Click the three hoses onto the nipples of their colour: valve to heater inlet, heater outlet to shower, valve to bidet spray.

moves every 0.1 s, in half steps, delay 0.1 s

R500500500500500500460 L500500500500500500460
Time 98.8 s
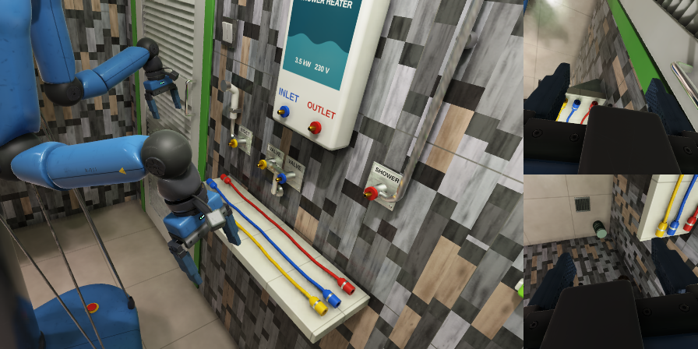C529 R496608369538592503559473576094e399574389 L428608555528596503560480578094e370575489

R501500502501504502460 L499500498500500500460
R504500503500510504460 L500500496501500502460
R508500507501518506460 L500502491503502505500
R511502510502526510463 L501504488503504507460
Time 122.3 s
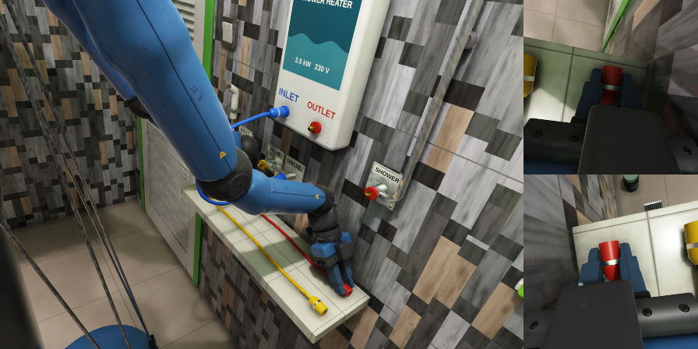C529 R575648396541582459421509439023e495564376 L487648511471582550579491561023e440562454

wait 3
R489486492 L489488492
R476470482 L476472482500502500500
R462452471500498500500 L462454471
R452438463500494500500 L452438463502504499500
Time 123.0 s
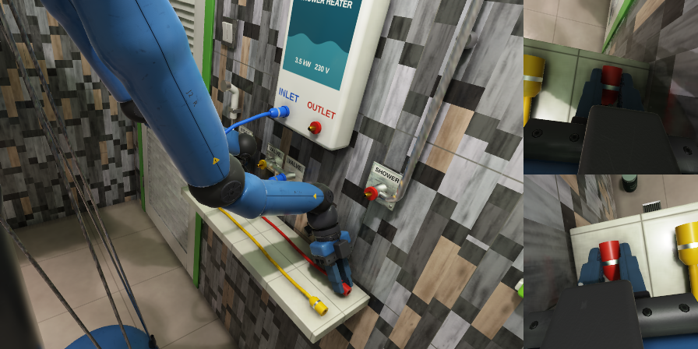C529 R572644394540582459421509439023e487569370 L484644509471582550580491560023e430568450

R445430459500490500500 L446430457502510499500
R442426457499488498500 L444426451502514499500
R440432462499480498500 L447430448504520498500
R441440468502472499500 L454438444504526498500
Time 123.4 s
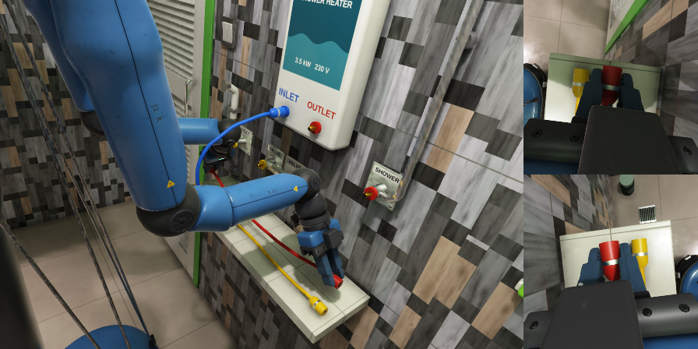C529 R559629385544582464427510433023e469574355 L473629499478582553584489553023e408574440

R446450475502468499500 L465452444504532498500
R449462482501464497500 L475464443505536496500
R455472490502462499500 L484474443504536494500
R460478495504462498500 L488480446502536495500
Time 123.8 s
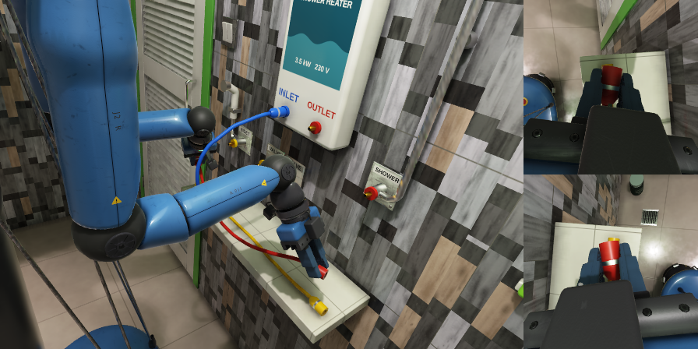C529 R547619380553582477446511416023e452574343 L466619486494581559594485530023e389574435

R463484497504462498500 L493482448502538495500
R467486500503462501500 L499478447502538495500
R472482502503462501500 L506468448500536496500
R478480504502464499500 L512460450500536496500
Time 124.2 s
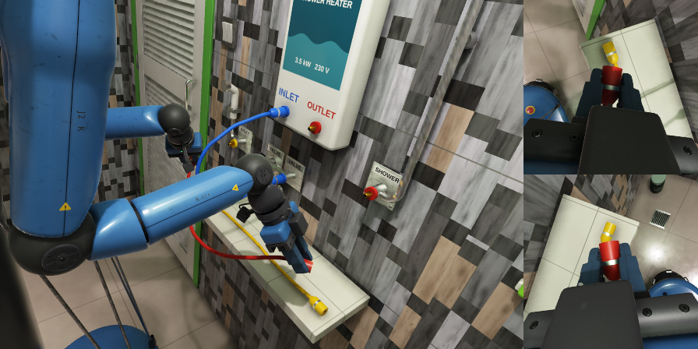C529 R540615380557582495473513405023e441571335 L465614474514579559598481502023e376572436

R483478510500464500500 L522448452502536495500
R488476512499462503500 L529434453502536495500
R496476515496462502500 L537422456500536496500
R504474518496466502500 L544414457501534497500
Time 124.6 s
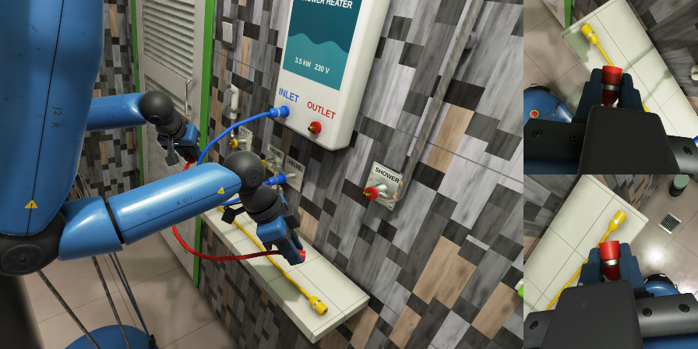C529 R536610382555583511500513401023e436570334 L470601464533578553594478475023e373572438

R511474519496468502500 L548410462501530497500
R515474517496470502500 L554408465500526496500
R515472517498472501500 L557408466500526496500
R517470516497474499500 L557410466500526496500
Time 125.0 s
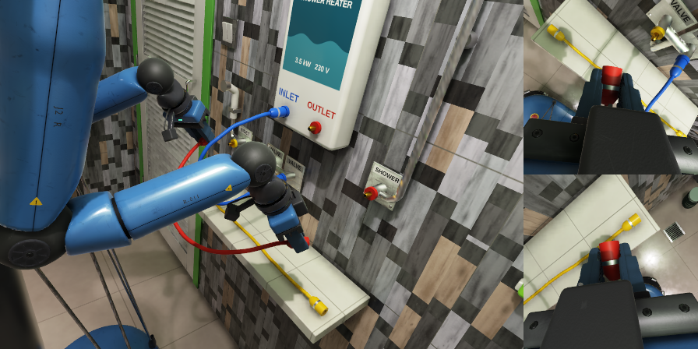C529 R538604386551584522524511403023e439572339 L481581455546577545586475454023e386574438

R518470514497476499500 L559412465500524496500
R519468513500478500500 L563414466500522496500
R523466511503478501500 L569420463497522495500
R526466508503480501500 L572426461497522495500
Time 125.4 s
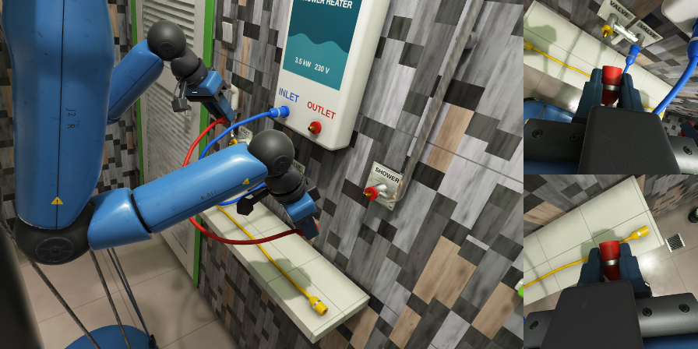C529 R542597389546584530541510409023e446574344 L494562448556575535575473440023e408574435

R529466506504482500500 L578442454496520495500
R531466505505484502500 L582460444494518496500
R533470504505486502500 L580486436492518497500
R532472507505488502500 L577508428489516496500
